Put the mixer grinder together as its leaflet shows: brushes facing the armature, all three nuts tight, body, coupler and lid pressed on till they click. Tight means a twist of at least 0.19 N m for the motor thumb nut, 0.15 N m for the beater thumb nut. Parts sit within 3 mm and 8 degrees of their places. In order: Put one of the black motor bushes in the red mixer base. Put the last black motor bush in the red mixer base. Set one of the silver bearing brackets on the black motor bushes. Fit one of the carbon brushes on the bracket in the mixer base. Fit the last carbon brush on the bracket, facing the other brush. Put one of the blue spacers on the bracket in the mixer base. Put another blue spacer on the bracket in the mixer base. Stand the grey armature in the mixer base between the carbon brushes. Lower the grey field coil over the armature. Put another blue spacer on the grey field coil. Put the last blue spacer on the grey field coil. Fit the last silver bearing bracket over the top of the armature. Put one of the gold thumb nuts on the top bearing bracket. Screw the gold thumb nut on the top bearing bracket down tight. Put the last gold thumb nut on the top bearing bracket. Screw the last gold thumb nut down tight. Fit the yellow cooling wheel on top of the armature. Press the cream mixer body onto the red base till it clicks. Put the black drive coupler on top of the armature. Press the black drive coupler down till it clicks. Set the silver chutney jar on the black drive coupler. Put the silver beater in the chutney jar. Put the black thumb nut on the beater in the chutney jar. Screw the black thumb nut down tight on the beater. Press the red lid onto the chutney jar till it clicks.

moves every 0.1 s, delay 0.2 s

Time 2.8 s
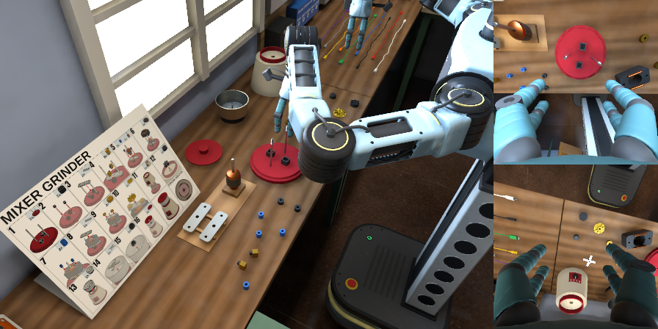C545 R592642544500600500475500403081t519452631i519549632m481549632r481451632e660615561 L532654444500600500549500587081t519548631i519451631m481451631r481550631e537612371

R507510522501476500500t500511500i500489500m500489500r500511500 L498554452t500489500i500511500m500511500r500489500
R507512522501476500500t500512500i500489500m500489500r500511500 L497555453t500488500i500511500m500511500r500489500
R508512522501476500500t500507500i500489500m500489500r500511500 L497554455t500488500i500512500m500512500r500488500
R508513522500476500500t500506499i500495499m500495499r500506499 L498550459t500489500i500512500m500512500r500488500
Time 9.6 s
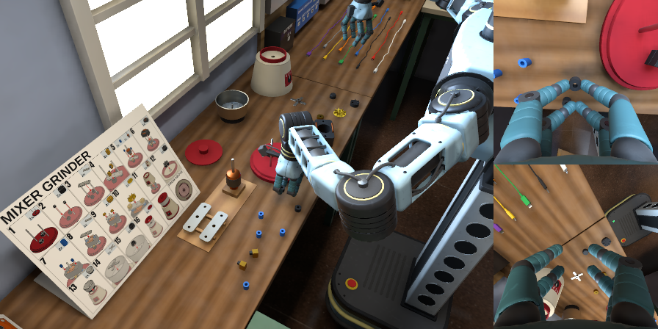C545 R598652563500600500544500410035t519474631i519526631m481526631r481474631e673614560 L530688420500600500542500591012t519513631i519485631m481494630r481505630e551619346

L509454561500477499500
L510456563500477500500e473497560
L510459563500477500500e477494562
L510466559500478500500e482492561
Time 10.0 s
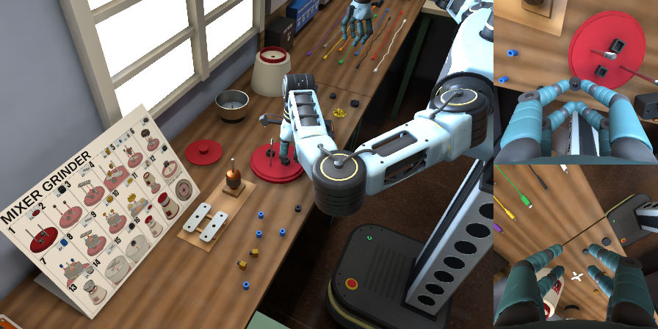C545 R598652563500600500544500410035t519474631i519526631m481526631r481474631e673614560 L532674438500600500520500598012t519513631i519485631m481494630r481505630e543620360

L508474553500481500500
L507484540501485500500
L505491528501489501500
L503496515
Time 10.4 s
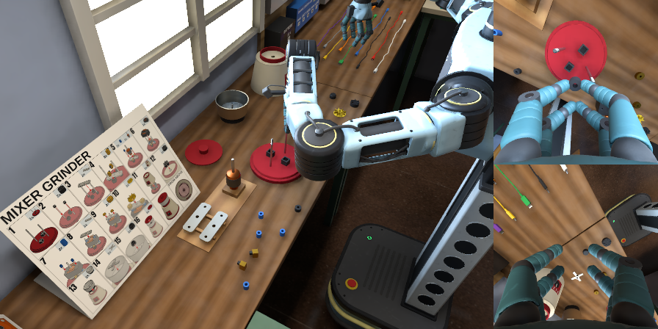C545 R598652563500600500544500410035t519474631i519526631m481526631r481474631e673614560 L535663457501600499497501600012t519513631i519485631m481494630r481505630e536618379

hold
hold
hold
hold
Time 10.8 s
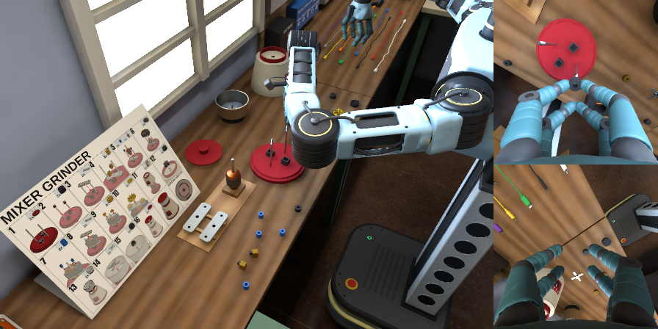C545 R598652563500600500544500410035t519474631i519526631m481526631r481474631e673614560 L536662463500600500489500599012t519513631i519485631m481494630r481505630e535618387

hold
hold
L501499498
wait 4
L500501499
L500502499
L501504499
L501506500
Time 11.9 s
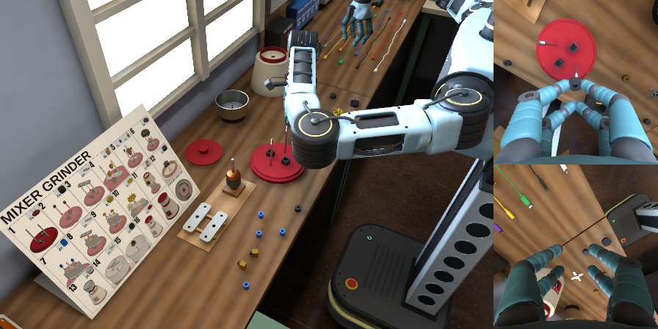C545 R598652563500600500544500410035t519474631i519526631m481526631r481474631e673614560 L536662462500600500489500599012t519513631i519485631m481494630r481505630e535618386

L501507500
L501507500
L500507499
L500507499
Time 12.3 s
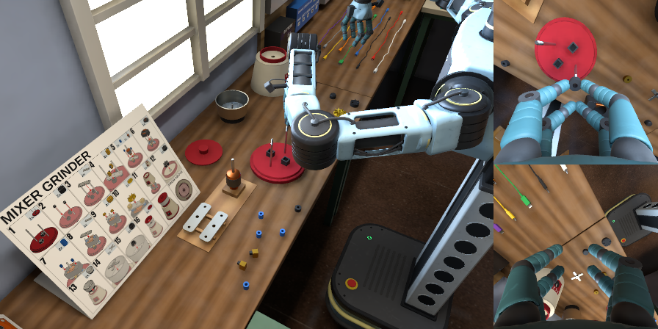C545 R598652563500600500544500410035t519474631i519526631m481526631r481474631e673614560 L536664463500600500489500599012t519513631i519485631m481494630r481505630e535619387

L500507499
L501507499
L501506499
L501505499
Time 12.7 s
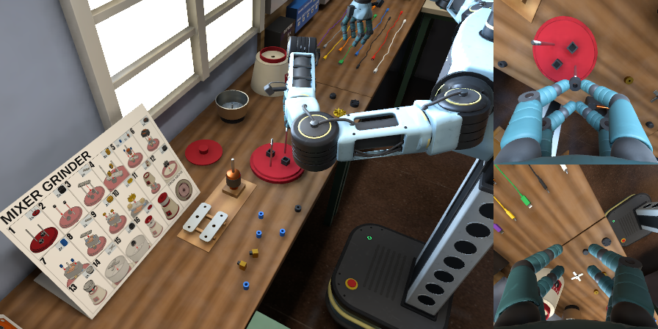C545 R598652563500600500544500410035t519474631i519526631m481526631r481474631e673614560 L536666463500600500489500599012t519513631i519485631m481494630r481505630e536620386

hold
hold
hold
hold
